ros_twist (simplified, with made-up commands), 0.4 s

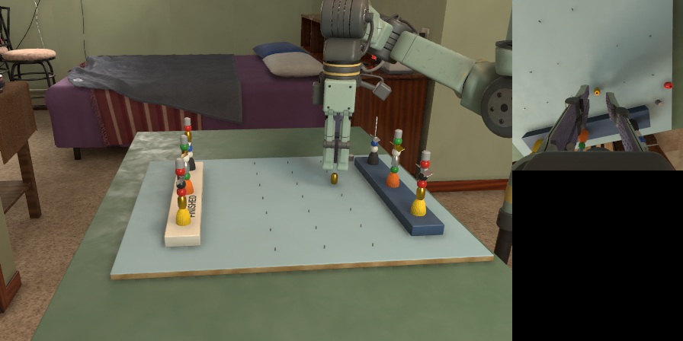R 563 -11 63, 0 0 -100, -27 -96 0, 28. Base. Camera 774 783 355, -7 -93 -37, -100 8 0

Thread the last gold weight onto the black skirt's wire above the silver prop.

twist: {linear: {x: 0.000, y: 0.001, z: -0.060}, angular: {x: 0.00, y: 0.00, z: 0.00}}
gripper: {position: 0.028}
cmd_vel: {linear: {x: 0.000, y: 0.000}, angular: {z: 0.000}}
